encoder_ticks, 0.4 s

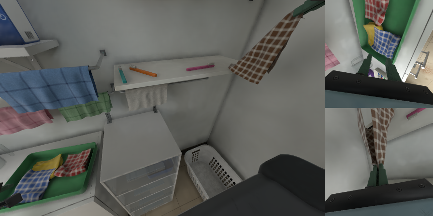R joints 112 72 -26 105 55 -108 28, 409 -556 1442, 82 -38 -42, 43 90 0, 3. L joints 68 86 -73 130 27 -63 145, 444 439 943, 65 24 -72, -76 24 -60, 38. Torso joints 472. Base. Head -20 37. Camera 150 -30 1406, 75 -27 -60, -34 -94 0
3326,2872,1753,3244,2677,817,2371,3,2819,3023,1216,3528,2353,1336,3695,38,472,0,0,2048,1820,2472

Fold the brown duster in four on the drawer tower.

3314,2884,1755,3320,2732,816,2431,0,2823,3024,1222,3568,2306,1351,3613,41,472,0,0,2048,1820,2472
